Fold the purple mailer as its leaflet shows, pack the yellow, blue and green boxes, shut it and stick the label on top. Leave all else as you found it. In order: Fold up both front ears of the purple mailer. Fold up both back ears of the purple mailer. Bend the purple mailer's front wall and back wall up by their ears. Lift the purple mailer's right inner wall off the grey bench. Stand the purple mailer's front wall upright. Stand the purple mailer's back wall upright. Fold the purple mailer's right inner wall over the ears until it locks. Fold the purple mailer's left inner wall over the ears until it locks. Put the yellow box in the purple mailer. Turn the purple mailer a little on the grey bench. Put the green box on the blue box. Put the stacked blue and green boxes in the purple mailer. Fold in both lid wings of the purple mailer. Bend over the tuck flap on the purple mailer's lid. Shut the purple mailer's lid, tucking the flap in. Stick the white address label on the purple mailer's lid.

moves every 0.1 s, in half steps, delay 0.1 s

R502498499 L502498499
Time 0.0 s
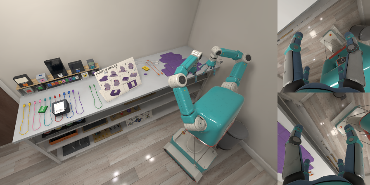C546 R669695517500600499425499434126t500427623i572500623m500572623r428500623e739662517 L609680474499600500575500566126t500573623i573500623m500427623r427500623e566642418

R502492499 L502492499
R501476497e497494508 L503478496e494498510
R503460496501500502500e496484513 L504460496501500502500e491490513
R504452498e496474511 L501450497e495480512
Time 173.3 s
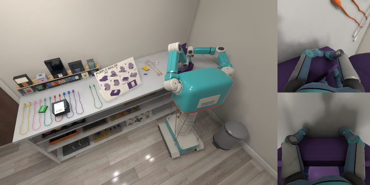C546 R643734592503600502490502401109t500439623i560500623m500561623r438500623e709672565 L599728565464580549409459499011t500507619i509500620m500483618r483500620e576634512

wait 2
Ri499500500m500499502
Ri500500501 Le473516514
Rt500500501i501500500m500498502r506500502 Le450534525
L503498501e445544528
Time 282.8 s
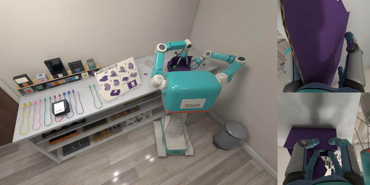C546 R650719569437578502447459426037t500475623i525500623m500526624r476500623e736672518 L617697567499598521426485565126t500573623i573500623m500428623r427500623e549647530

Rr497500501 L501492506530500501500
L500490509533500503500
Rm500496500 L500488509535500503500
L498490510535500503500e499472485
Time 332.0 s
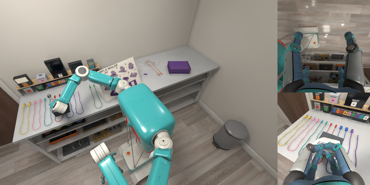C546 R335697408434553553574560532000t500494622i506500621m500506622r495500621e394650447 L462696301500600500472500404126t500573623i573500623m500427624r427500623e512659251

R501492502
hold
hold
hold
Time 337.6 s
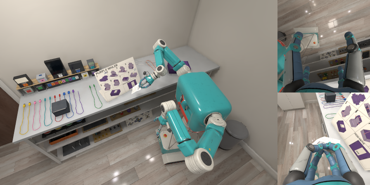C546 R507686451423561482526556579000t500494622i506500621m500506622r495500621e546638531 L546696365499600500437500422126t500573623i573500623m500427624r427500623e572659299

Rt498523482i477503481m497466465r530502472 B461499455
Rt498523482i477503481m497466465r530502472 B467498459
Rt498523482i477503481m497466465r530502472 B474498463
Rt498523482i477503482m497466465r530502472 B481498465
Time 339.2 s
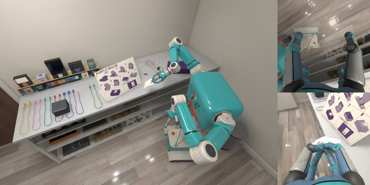C546 R531686466422562491535556575000t500494622i506500621m500506622r495500621e584638542 L560696376500600500429500430126t500573623i573500623m500427624r427500623e580659308

Rt498523482i478503483m497465464r530503471 B500500496
Rt498523482i478503483m497465464r530503471 B503500490
Rt498523482i478503483m497465464r530503471 B504500484
Rt498523482i478503483m497465464r530503471 B504499478
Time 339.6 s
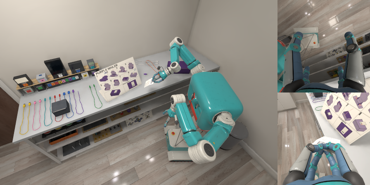C546 R532686469422562493537556575000t500494622i506500621m500506622r495500621e585638542 L559696378500600500427500432126t500573623i573500623m500427624r427500623e578659309

Rt498523482i478503483m497465464r531503471 B504498472
Rt498523482i478503483m497465463r531503471 B505497467
R501498502t498523482i478503483m497465463r531503471 B506496461
Rt498523482i478503483m497465463r531503471 L499498503 B506495457
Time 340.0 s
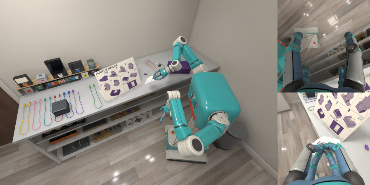C546 R535686479421561500544556571000t500494622i506500621m500506622r495500621e594638547 L553696386499600500421500439126t500573623i573500623m500427624r427500623e566659315

Rt498523483i478503484m497465464r531503471 B507493452
Rt498523483i478503484m497465464r531503471 B508491448
Rt498523483i478503484m497465464r531503471 B509490443
R499500503t498523483i478504484m497465464r531503471 B510488442
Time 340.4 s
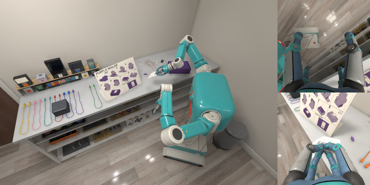C546 R542686496422561514555556562000t500494622i506500621m500506622r495500621e612638553 L544696402500600500411500453126t500573623i573500623m500427624r427500623e546659329

Rt498523483i478504484m497465464r531503471 L500498500 B510486440
R501498502t498523482i478504483m496465463r531503470 B510483441
Rt498523482i478504483m496465463r531503470 B511481440
Rt498523482i478504484m496465463r531503471 B511478442
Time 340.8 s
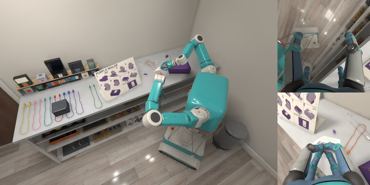C546 R557686518428561532568556547000t500494622i506500621m500506622r495500621e637638557 L536696426500600500403500476126t500573623i573500623m500427624r427500623e521659353

Rt498522483i478504484m496465463r531503471 B510476441
Rt498522483i478504484m496465463r531503471 B510473441
Rt498522483i479504484m496465463r531503471 B511470441
Rt498523483i479504484m496465463r531503471 L501498502 B510468439
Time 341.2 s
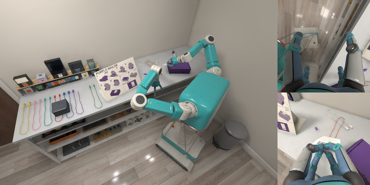C546 R575686537437561548578556530000t500494622i506500621m500506622r495500621e662638555 L533696452500600500400500500126t500573623i573500623m500427624r427500623e501659386

R501498502t498523483i479504484m496465463r531503471 B509465438
Rt498522482i479504484m496465462r531503470 B509462441
Rt498522482i479504484m496465462r531503470 B509459444
Rt498522482i479504484m496465462r531503470 B508457443
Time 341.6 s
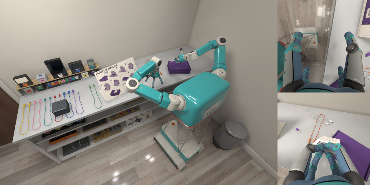C546 R597686551451561562582556510000t500494622i506500621m500506622r495500621e686638547 L536696480500600500403500524126t500573623i573500623m500427624r427500623e489659423

Rt498522483i479504485m496465463r531503471 B508454446
Rt498524481i477504482m497464460r532503468 B508451450
Rt498523483i478504484m496464462r531503470 B507449454
R500498500t498522483i479504484m496465462r531503470 B506447456
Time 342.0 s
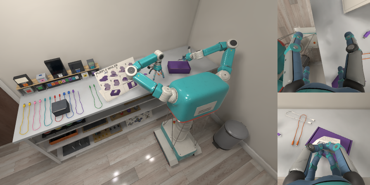C546 R620686560466562571583556491000t500494622i506500621m500506622r495500621e706638535 L544696504500600500411500546126t500573623i573500623m500427624r427500623e485659460

Rt498524481i477504482m497464459r532503467 B506444461
Rt498523483i479504484m496464462r531503470 B508442467
Rt498522483i479504485m496465462r531503470 B510440471
Rt498522483i479504485m496465462r531503471 B511438476
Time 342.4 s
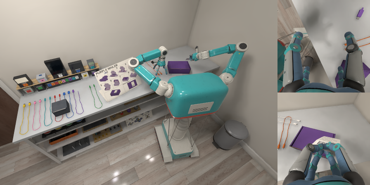C546 R639686561480561576580556476000t500494622i506500621m500506622r495500621e720639521 L554696519500600501421500561126t500573623i573500623m500427624r427500623e489659488

Rt498522483i479504485m496465462r531503470 B511437481
Rt498522483i479504485m496465462r531503470 B511436487
Rt498522483i479504485m496465462r531503470 B510434494
Rt498522483i479504485m496465462r531503470 B508433500
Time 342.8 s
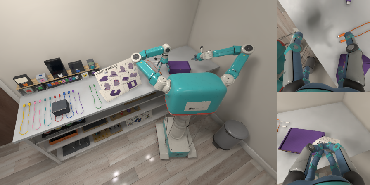C546 R652686562489562578576556467000t500494622i506500621m500506622r495500621e728639511 L563696531500600500428500570126t500573623i573500623m500427624r427500623e494659508

Rt498522483i479504485m496465462r531503470 B507432507
Rt498522483i480504485m496465462r531503470 B505432511
R499496498t498522483i480504485m496465462r531503470
Rt498525479i475504480m497462456r534503464 L496498497
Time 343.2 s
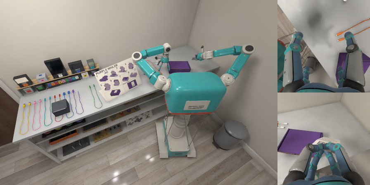C546 R650686564487562578577556468000t500494622i506500621m500506622r495500621e729638511 L561696531500600500427500568126t500573623i573500623m500427624r427500623e495659512

Rt498524481i477504483m496463459r532503468
Rt498526478i474504478m497462453r534503464
Rt498523482i479504484m496464461r531503471
Rt498522483i480504485m496465463r530504473
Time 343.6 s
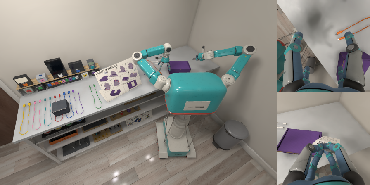C546 R656685561492561579575556464000t500494622i506500621m500506622r495500621e730638509 L566696533500600501431500572126t500573623i573500623m500427624r427500623e496659513

Rt498522483i480504485m496465463r530504473 L497498499
Rt498522483i480504485m496464461r531503470
Rt498522483i480504485m496464461r531503470
Rt498522483i479504485m496464461r531503470
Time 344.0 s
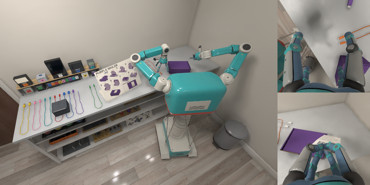C546 R647685563486561578578556470000t500494622i506500621m500506622r495500621e726638516 L560696529500600501426500567126t500573623i573500623m500427624r427500623e493658505

R496500502500498500500t498522483i480504485m496464461r531503471 L505498506t500493500i493500500m500507500r507500500 B500499507
R469504514503490501500t498522483i480505486m496464461r531504471 L502498521500498500500t500488500i488500500m500512500r512500500
R438508523505484502500t498522483i479504485m496464460r531503470 L501498533500496500500t500489500i488500500
R425514525506480504500t498523481i478504483m496463458r532503468 L513494556t500491500i489500500m500509499r510500499
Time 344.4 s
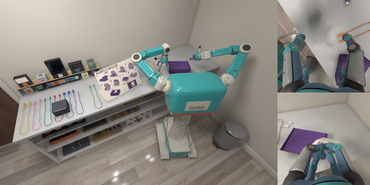C546 R644686564483560578578556474000t500494622i506500621m500506622r495500621e726639515 L561696532500600501426500567115t500564624i564500624m500436624r436500624e495659508

R430522533506480504500t498522483i480505486m496464461r531504471e455516539 L528498582500502500500t500493500i489500500m500509499r510500499
R432518530508480503500t498522483i480505486m496464461r530504472 L535496587500506500500t500494500i489500500m500510500r511500500
R436514524508480503500t498523481i478504483m496463458r532503469 L538494584t500495500i489500500m500511500r512500500e564494542
R443514524508482503500t498522483i480505486m496464461r531504471 L537498587500504500500t500494500i489500500m500511500r512500500e564482533
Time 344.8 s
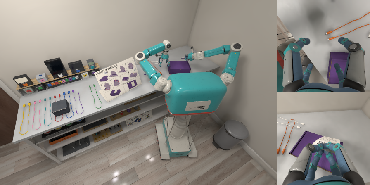C546 R626691572469556577580559489000t500494622i506500621m500506622r495500621e715642526 L566695549500600500426500567095t500556624i552500623m500447623r448500623e503660514

R458512519505488502500t498522483i480505486m496464461r530504472 L534496586t500493500i489500500m500511500r512500500e565488530
R479504508503494501500t498522483i480505486m496464461r530504472 L533496582t500492500i489500500m500511500r510500500e573496533
R494498501t497522483i480505486m496464461r530504471 L528496573503502501500t500492500i495500500m500505500r505500500
Rt497522483i480505486m496464460r531504471 L520496553t500492500i495500500m500505500r504500500
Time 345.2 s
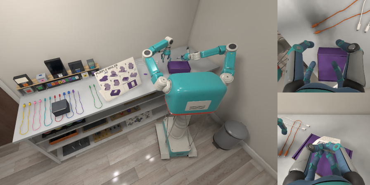C546 R619693576463553576580560498000t500494622i506500621m500506622r495500621e709646531 L574695569500600499427500568075t500548624i540500623m500459624r460500623e519658522

Rt497522483i480505486m496464460r531504471 L511496535t500491500m500503500
Rt497522483i481505486m496464460r530504471 Lt500494499i487500498m500513498r512500498
Rt497522483i481505486m496464460r530504471 L501496502t500498500i499500500m500502500r501500500
Rt497522483i481505486m496464460r530504471 Lt500498500i501500500
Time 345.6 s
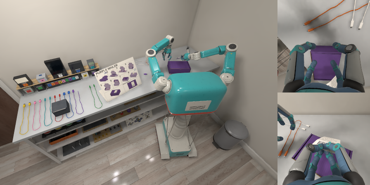C546 R619693576463553576580560498000t500494622i506500621m500506622r495500621e709646531 L576695575500600500428500569059t500539623i533500623m500466623r466500623e527658524

Rt497522483i478504483m500469472r531503470
Rt497522483i478504483r531503470
Rt497522483i478504483r531503470
R499506498t497522482i477505482m501466466r530504471
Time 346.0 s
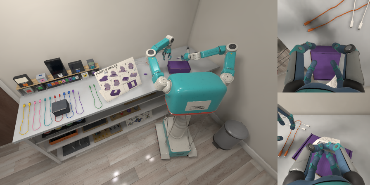C546 R619693576463553576580560498000t500494622i506500621m500506622r495500621e709646531 L576695575500600500428500569060t500537624i536500623m500464623r464500623e527658524

R498520496t497522483i477505483m501466466r530504471 L501498497
R498532492t497522483i478505483m501466466r530504471
R497540486t496522483i478505483m501466466r530504471
R498540479t496522483i478505483m501466466r530504471
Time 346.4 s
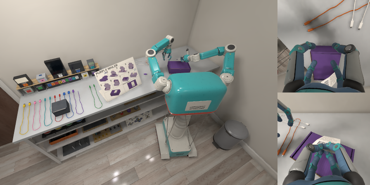C546 R618699575463553576580560497000t500494622i506500621m500506622r495500621e708649532 L576695575500600500428500569060t500537624i536500623m500464624r463500623e527658524

R499536476t496522482i478505483m501466465r530504471e494516510
R502534477497500499500t496522482i478505483m501466465r530504471e490512507
R500532478495500498500t496522482i478505483m501466465r530504471
R500532482495500498500t496522483i478505483m501466465r530504471
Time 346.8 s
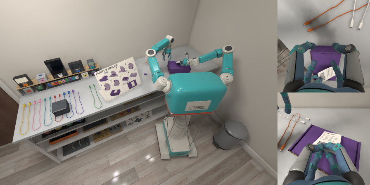C546 R618708570463554575580559497000t500494622i506500621m500506622r495500621e706653535 L576695575500600500428500569060t500537624i536500623m500464624r463500623e527658524

R501530484496500497500t496522483i478505483m501465465r530504471
R501524488496500497500t496522483i478505484m501465465r530504472
R500516491t496522483i478505484m501465465r530504472
R500508496t496522483i478505483m501465464r530504471
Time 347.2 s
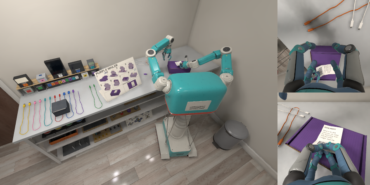C546 R618715568464557574581558495000t500494622i506500621m500506622r495500621e705657536 L576695575500600500428500569060t500537624i536500623m500463624r463500623e527658524

Rt496522483i478505483m501465464r530504471
Rt496522483i478505484m501465464r530504472
Rt496522483i478505484m501465464r530504472
Rt496522483i478505484m501465464r530504471
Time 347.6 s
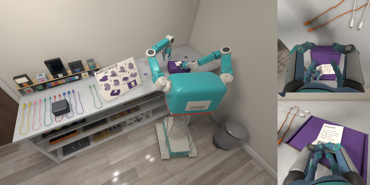C546 R618716567464557574581558495000t500494622i506500621m500506622r495500621e705658537 L576695575500600500428500569060t500537624i536500623m500464624r463500623e527658524

Rt496522483i478505484m501465464r530504472
R499498498t496522483i478505484r530504471
R496498497t496522483i479505484m501465463r530504471 L502496499 B500500498
R495498498500498500500t496522483i479505484m501465463r530504471 L504496500 B500500494
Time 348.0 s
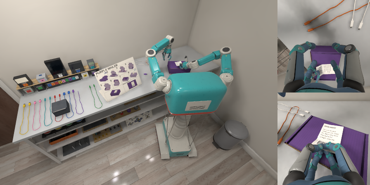C546 R618716567464557574581558495000t500494622i506500621m500506622r495500621e705658537 L576695575500600500428500569060t500537624i536500623m500464624r463500623e527658524

R493496499t496522483i479505484m501465463r530504471 L509496500500502500500 B500500490
R490496498500498500500t496522484i479505485m501465463r530504472 L514496502500504500500 B500500486
R485496496500496500500t496522484i479505485r530504472 L517498503500504500500 B500499483
R483498497500496500500t496522484i479505485r530504472 L517498503500504500500 B500499481
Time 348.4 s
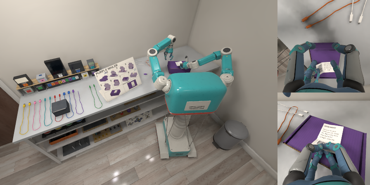C546 R620716567465558574581558493000t500494622i506500621m500506622r495500621e705658535 L582695577500600500431500573060t500537624i536500623m500464624r463500623e530658527

R481498498500494500500t496522484i479505485r530504472e486496503 L513496500 B500498480
R477496498500494500500t496522483i479505484r530504471 L511496499 B500497479
R475496499500494500500t496522483i479505485r530504472 L508498498 B500496480
R473498500500492500500t496522483i479505485m500465462r530504472 L504498498 B500495482
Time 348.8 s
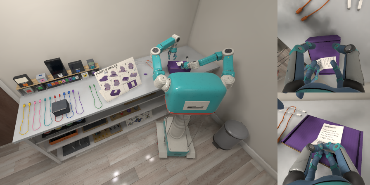C546 R622716567467558575581558492000t500494622i506500621m500506622r495500621e707658530 L592695579500600500437500578060t500537624i536500623m500463624r463500623e538658533

R475496499500492500500t496522483i479505485r530504472 L498496496 B500494485
R477496498500494500500t496522483i479505485r530504472 L496496496 B501493487
R481496498500496500500t496522483i479505485r530504472 L494496496500498500500 B501493490
R487498500500496500500t496522483i479505485r530504472 L490498498500496500500
